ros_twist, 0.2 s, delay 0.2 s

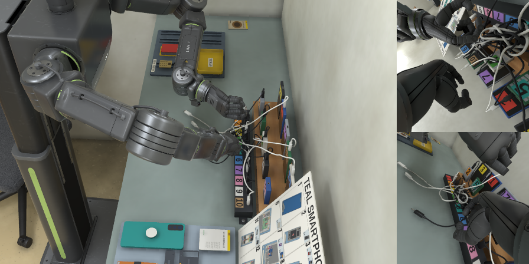R 469 -56 83, -3 18 -98, 58 80 12, 9, tips 15 24 90, 14 55 92, 5 37 63, -8 34 55, -18 33 50. L 527 32 191, 96 23 -14, -23 97 0, 6, tips 14 -26 90, 15 -53 92, 5 -37 62, -9 -34 55, -18 -32 50. Base. Camera 492 -991 1109, -7 70 -71, 99 11 0

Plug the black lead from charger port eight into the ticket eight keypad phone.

right_twist: {linear: {x: -0.052, y: 0.043, z: -0.085}, angular: {x: 0.14, y: 0.45, z: -0.13}}
right_gripper: {position: 0.009}
right_thumb: {thumb_x: 0.000, thumb_y: 0.000, thumb_z: 0.000}
right_index: {index_x: 0.000, index_y: 0.000, index_z: 0.000}
right_middle: {middle_x: 0.000, middle_y: 0.000, middle_z: 0.000}
right_ring: {ring_x: 0.000, ring_y: 0.000, ring_z: 0.000}
right_little: {little_x: 0.000, little_y: 0.000, little_z: 0.000}
left_twist: {linear: {x: 0.000, y: 0.000, z: 0.000}, angular: {x: 0.00, y: 0.00, z: 0.00}}
left_gripper: {position: 0.006}
left_thumb: {thumb_x: 0.000, thumb_y: 0.000, thumb_z: 0.000}
left_index: {index_x: 0.000, index_y: 0.000, index_z: 0.000}
left_middle: {middle_x: 0.000, middle_y: 0.000, middle_z: 0.000}
left_ring: {ring_x: 0.000, ring_y: 0.000, ring_z: 0.000}
left_little: {little_x: 0.000, little_y: 0.000, little_z: 0.000}
cmd_vel: {linear: {x: 0.000, y: 0.000}, angular: {z: 0.00}}
